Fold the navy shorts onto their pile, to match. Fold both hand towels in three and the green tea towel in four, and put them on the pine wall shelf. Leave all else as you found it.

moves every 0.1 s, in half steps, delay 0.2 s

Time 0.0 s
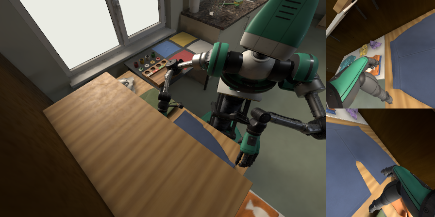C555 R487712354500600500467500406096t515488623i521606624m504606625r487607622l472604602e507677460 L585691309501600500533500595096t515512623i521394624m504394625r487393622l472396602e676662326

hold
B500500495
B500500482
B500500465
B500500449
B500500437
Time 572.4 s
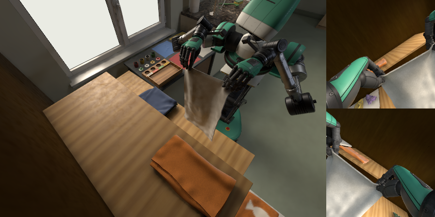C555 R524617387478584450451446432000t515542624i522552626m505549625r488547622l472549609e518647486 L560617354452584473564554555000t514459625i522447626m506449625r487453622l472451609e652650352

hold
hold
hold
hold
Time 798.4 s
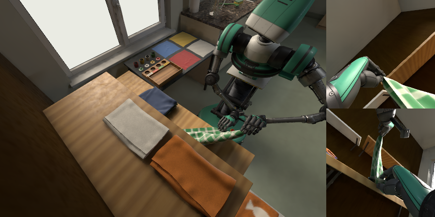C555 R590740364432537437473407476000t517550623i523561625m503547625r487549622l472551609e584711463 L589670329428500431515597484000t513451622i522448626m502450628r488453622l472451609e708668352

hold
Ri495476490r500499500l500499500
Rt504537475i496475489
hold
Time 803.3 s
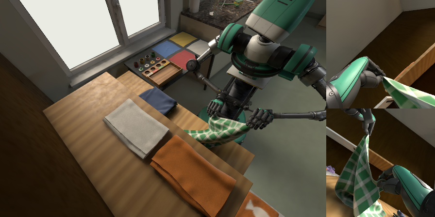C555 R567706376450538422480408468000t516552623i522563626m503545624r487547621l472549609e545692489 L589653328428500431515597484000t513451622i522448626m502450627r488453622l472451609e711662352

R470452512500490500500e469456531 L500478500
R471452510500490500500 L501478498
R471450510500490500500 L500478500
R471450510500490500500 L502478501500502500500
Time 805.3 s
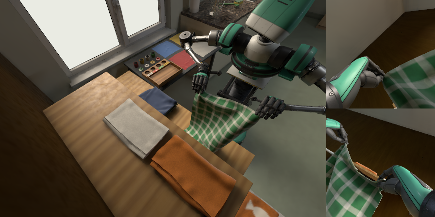C555 R541655382475540412489409461000t516552623i522563626m503545624r487547621l472549609e533656517 L590632328427500431515597484000t513451622i522448626m502450627r488453622l472451609e713655351

R487446500502494501500 L501474503
R487446500502494501500 L502472501
R487444500500494500500 L500472500
R487442500500494500500 L500472500
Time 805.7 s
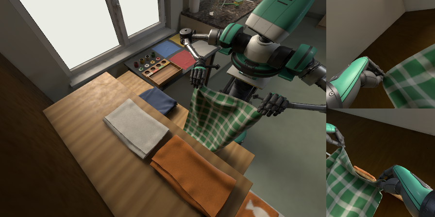C555 R538643382480541411491409460000t516552623i522563626m503545624r487547621l472549609e533651518 L590626328427500431515597484000t513451622i522448626m502450627r488453622l472451609e713654351

R487442500500494500500 L500470500
R488442498502494501500 L502468501
R490442498502494501500 L502468501
R493444497500494500500 L501468503
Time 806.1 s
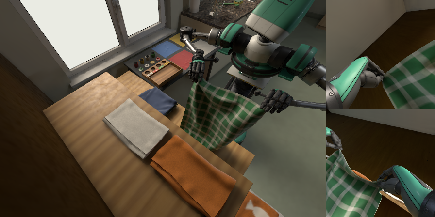C555 R535633382483541411493409459000t516552623i522563626m503545624r487547621l472549609e533647518 L589621328427500431515597484000t513451622i522448626m502449627r488453622l472451609e713653351

R494448498500496500500 L499472502
R494454498500496500500 L500476500
R496464500500496500500 L500480500
R498476499 L502484501
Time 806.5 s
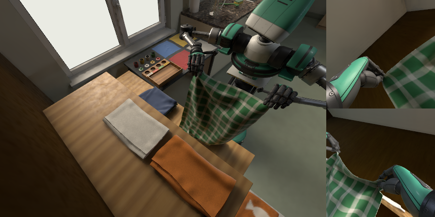C555 R534621381486542410494409458000t516552623i522563626m503545625r487547621l472549609e532642517 L589615328427500431516597484000t513451622i522448626m502449627r488453622l472451609e712652350

R498486499
R500494500
L500500500
hold
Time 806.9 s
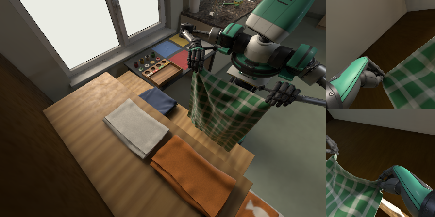C555 R533617381487542410495409458000t516552623i522563626m503545625r487547621l472549609e532641517 L590613328427500431515597484000t513451622i522448626m502449627r488453622l472451609e712651350

hold
hold
hold
hold
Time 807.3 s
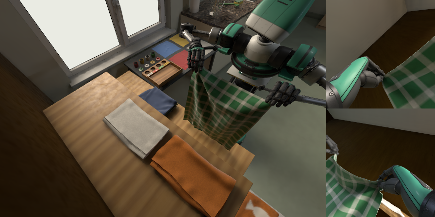C555 R533617381487542410495409458000t516552623i522563626m503545625r487547621l472549609e532641517 L589613328427500431515597484000t513451622i522448626m502449627r488453622l472451609e712651350

hold
hold
hold
hold
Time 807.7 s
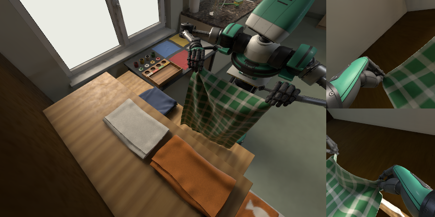C555 R533617381487542410495409458000t516552623i522563626m503545625r487547621l472549609e532641517 L589613328427500431515597484000t513451622i522448626m502449627r488453622l472451609e712651350

hold
hold
hold
hold
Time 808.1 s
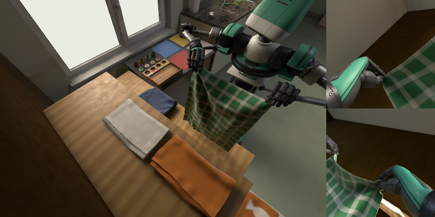C555 R533617381487542410495409458000t516552623i522563626m503545625r487547621l472549609e532641517 L589613328427500431515597484000t513451622i522448626m502449627r488453622l472451609e712651350

hold
hold
hold
hold
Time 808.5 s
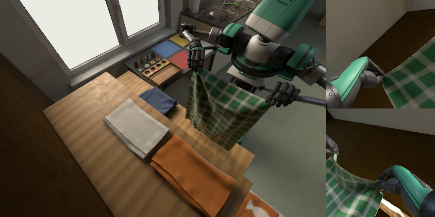C555 R533617381487542410495409458000t516552623i522563626m503545625r487547621l472549609e532641517 L589613328427500431515597484000t513451622i522448626m502449627r488453622l472451609e712651350

hold
hold
hold
hold
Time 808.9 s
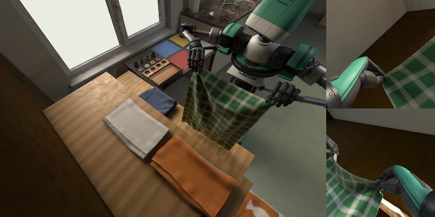C555 R533617381487542410495409458000t516552623i522563626m503545625r487547621l472549609e532641517 L589613328427500431515597484000t513451622i522448626m502449627r488453622l472451609e712651350

hold
hold
hold
hold
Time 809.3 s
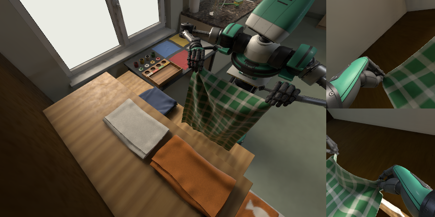C555 R533617381487542410495409458000t516552623i522563626m503545625r487547621l472549609e532641517 L589613328427500431515597484000t513451622i522448626m502449627r488453622l472451609e712651350

hold
hold
hold
hold
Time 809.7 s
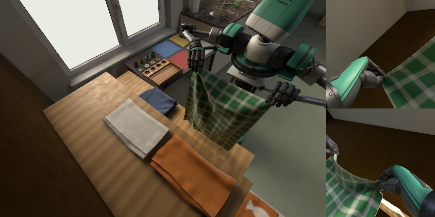C555 R533617381487542410495409458000t516552623i522563626m503545625r487547621l472549609e532641517 L589613328427500431515597484000t513451622i522448626m502449627r488453622l472451609e712651350

hold
hold
hold
hold
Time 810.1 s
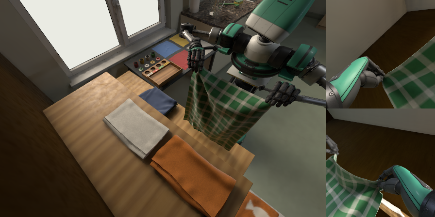C555 R533617381487542410495409458000t516552623i522563626m503545625r487547621l472549609e532641517 L589613328427500431515597484000t513451622i522448626m502449627r488453622l472451609e712651350

hold
hold
hold
hold
